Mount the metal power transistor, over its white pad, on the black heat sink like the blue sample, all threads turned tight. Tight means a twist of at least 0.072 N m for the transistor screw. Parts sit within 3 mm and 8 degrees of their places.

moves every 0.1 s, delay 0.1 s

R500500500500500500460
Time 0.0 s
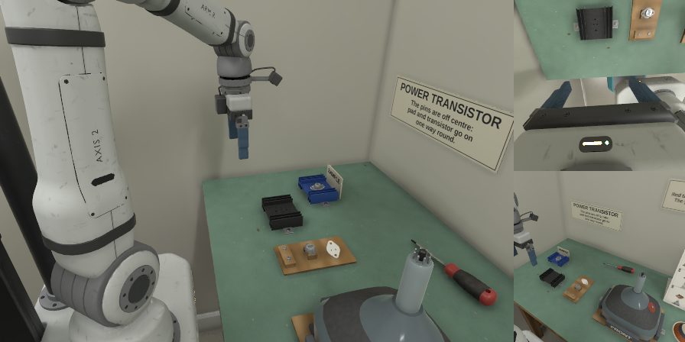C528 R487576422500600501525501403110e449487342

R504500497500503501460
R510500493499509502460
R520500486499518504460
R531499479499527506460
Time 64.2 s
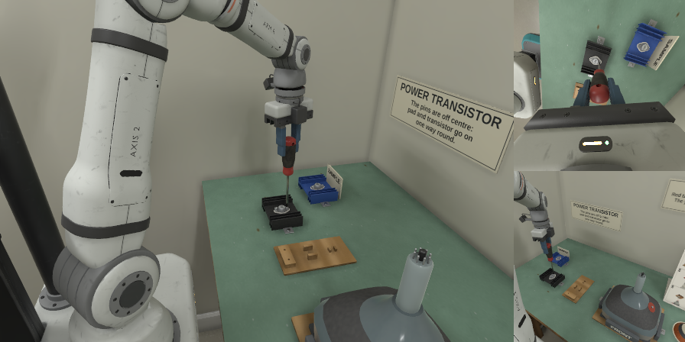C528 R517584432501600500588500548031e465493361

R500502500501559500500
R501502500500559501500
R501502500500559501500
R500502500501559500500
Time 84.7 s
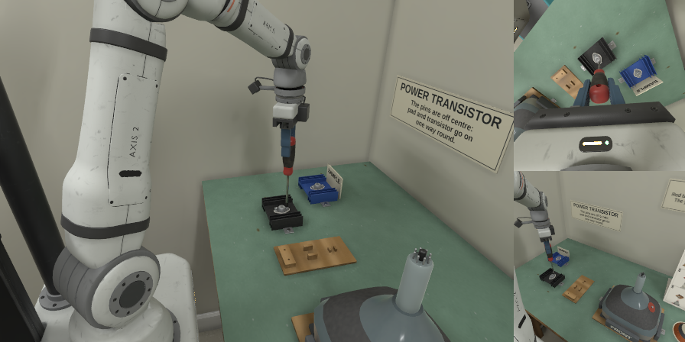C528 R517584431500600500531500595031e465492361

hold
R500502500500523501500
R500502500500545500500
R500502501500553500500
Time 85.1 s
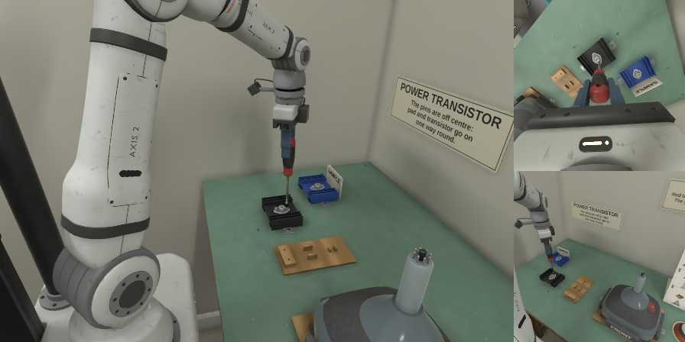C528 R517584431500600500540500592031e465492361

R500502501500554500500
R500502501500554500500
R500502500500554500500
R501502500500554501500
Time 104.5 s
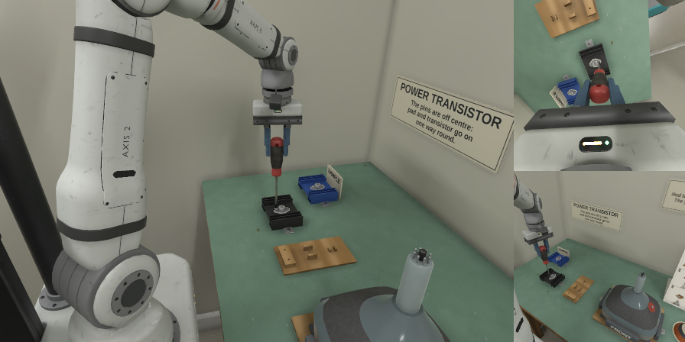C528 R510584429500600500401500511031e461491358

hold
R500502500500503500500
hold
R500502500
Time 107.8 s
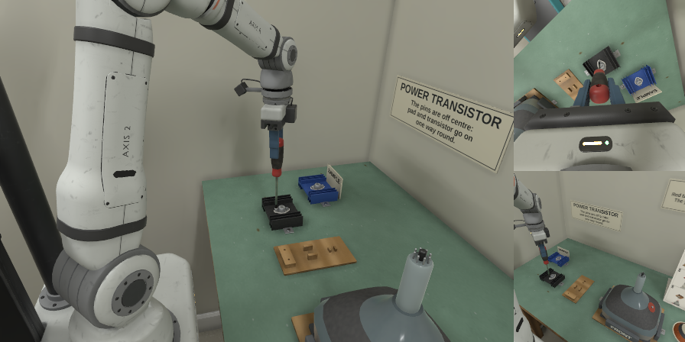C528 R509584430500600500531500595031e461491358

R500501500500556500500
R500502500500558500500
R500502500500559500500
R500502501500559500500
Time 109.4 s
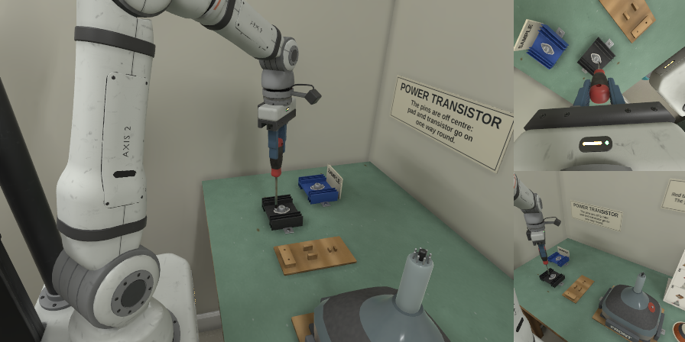C528 R510584429500600500443500418031e461491358

R499502500500558500500
R499502500501558500500
R499502499501559500500
R499502500501555500500
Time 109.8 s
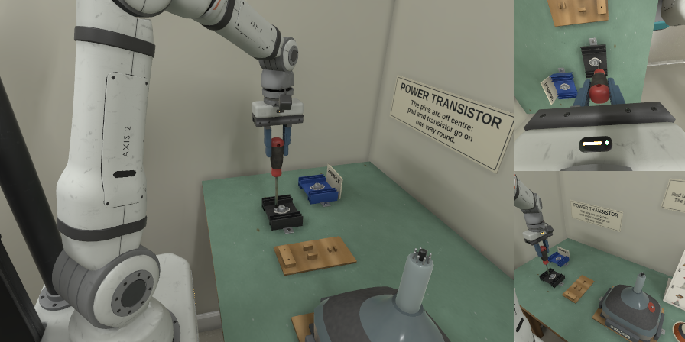C528 R510584429500600500401500490031e461491358

R499502500500535500500
hold
R500502500
hold
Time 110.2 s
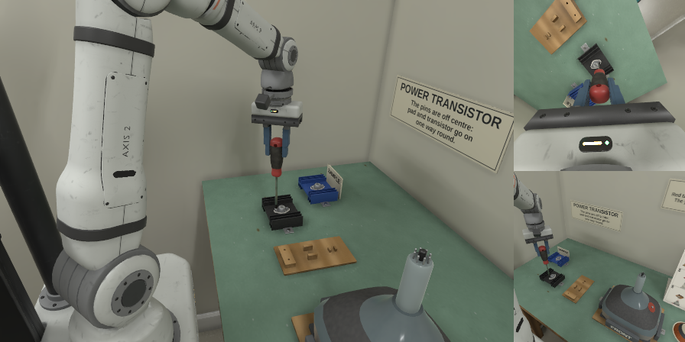C528 R510584429500600500405500531031e461491358

hold
R500499500
R500497500500496500500
R500496500500476500500
R500498500500454500500
R501499500500444501500
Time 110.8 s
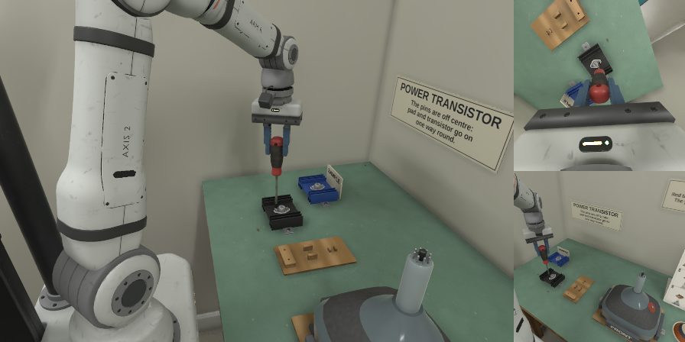C528 R510583429500600500401500516031e461491357

R501500500500443501500
R501500500500442501500
R500500501500442501500
R500499501500442500500
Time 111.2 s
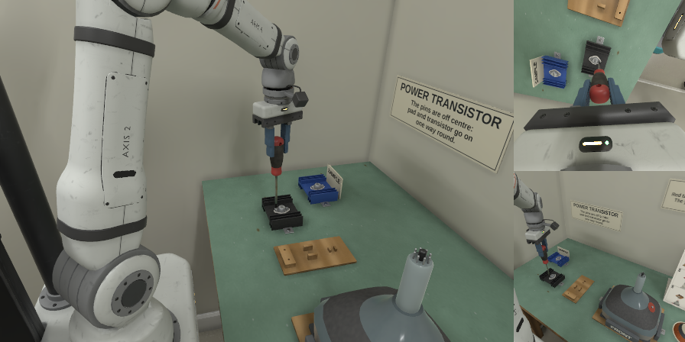C528 R510583429500600500423500436031e461491357

R500499501500442500500
R500499500500442501500
R500500501500442501500
R500500501500442500500
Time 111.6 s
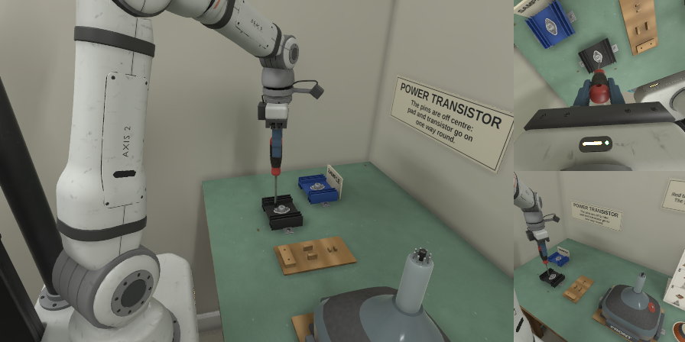C528 R510583430500600500499500400031e461491358

R499500500500442500500
R499500500499442500500
R499499500499442500500
R499499500500442501500
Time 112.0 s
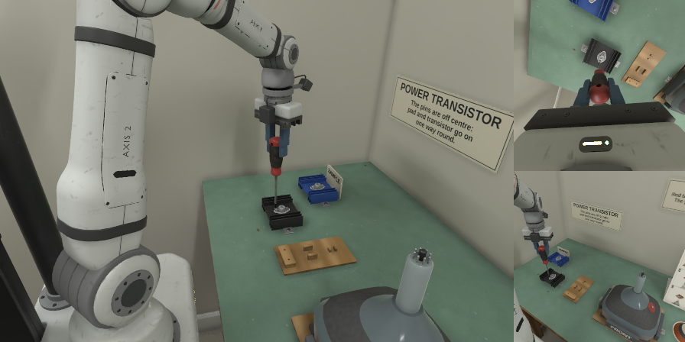C528 R510583430500600500576500434031e461491358

R499499500500443501500
R500500500500443500500
R499500500500442500500
R499500499500442501500
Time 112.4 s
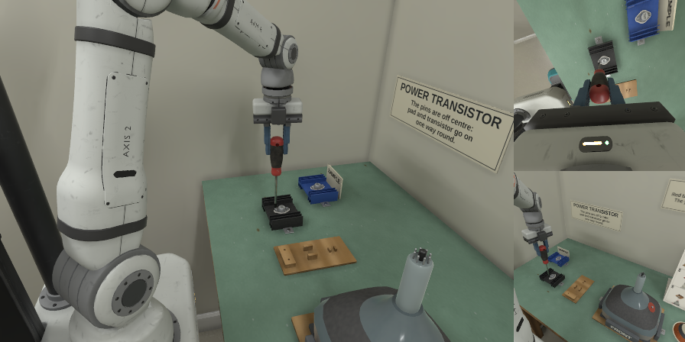C528 R510583430500600500599500515031e461491358

R499499499500442501500
R500499499500442500500
R500500499500446500500
R500502500500466500500
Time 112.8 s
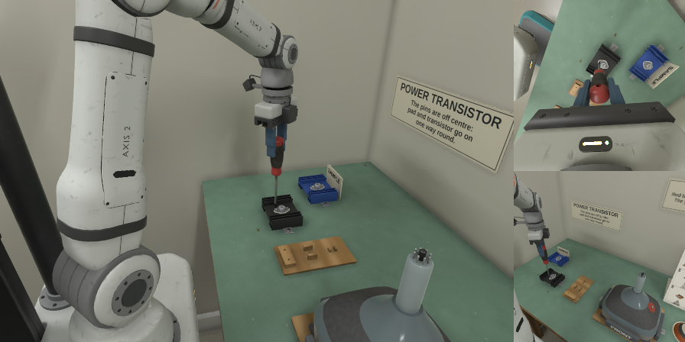C528 R509583430500600500552500585031e461491357

R500504500500492500500
R500503500500522500500
R500501500500545500500
R500501501500556500500
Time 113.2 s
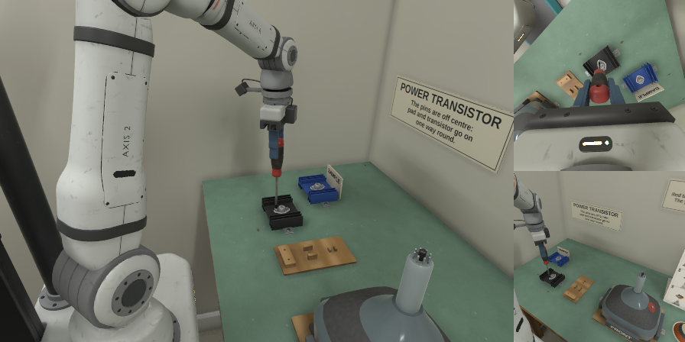C528 R509584430500600500539500592031e461491358

R500501501500558500500
R500501500500558500500
R500501500500558500500
R500501500500558500500
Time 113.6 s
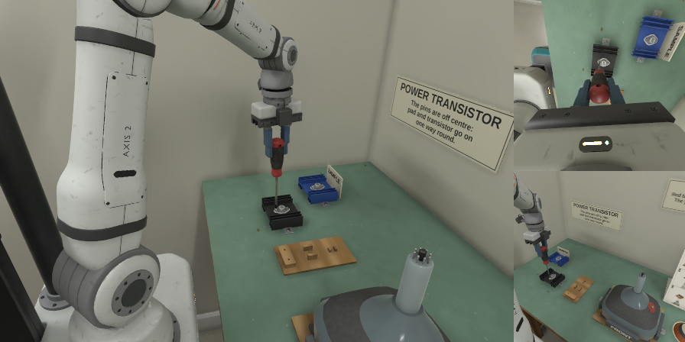C528 R510584430500600500595500532031e461491358

R500501500500558500500
R500501500500558500500
R500501500500558500500
R500501500501558500500
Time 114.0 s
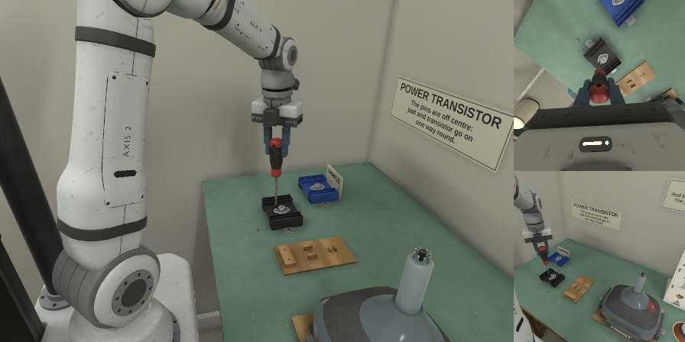C528 R510584430501600500586499448031e461491358

R500501499501558500500
R500502499501558500500
R500502500501558500500
R500502500501558500500
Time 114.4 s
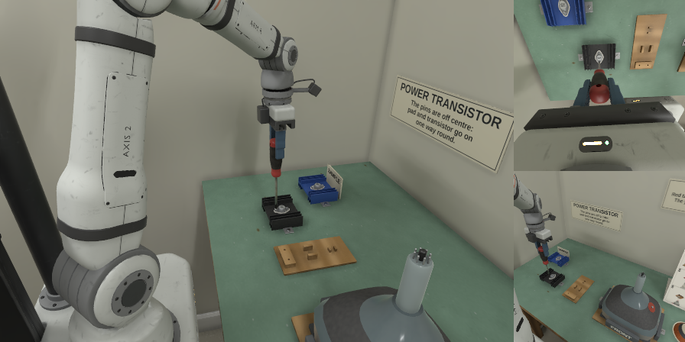C528 R510584430501600500516500401031e461491358

R500502500501558500500
R500502499501558500500
R500502499501558500500
R500502500501558500500
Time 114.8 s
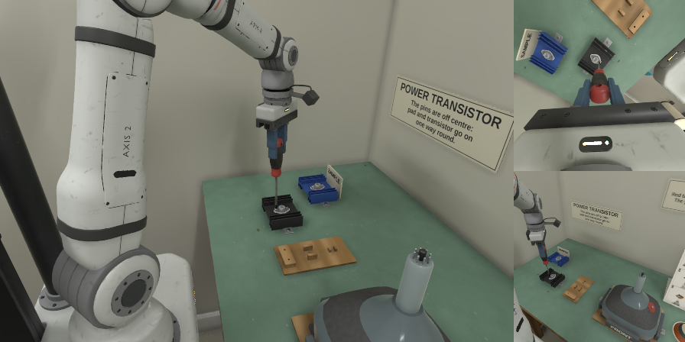C528 R510584429500600500435500424031e461491358

R499502500500558500500
R499502500500558500500
R499502500501555500500
R499502500501534500500
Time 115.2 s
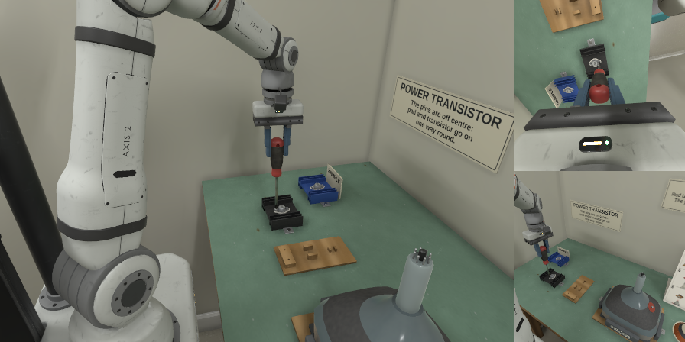C528 R510584429500600500400500501031e461491358

R500502500500512500500
hold
R500502500
R500501500
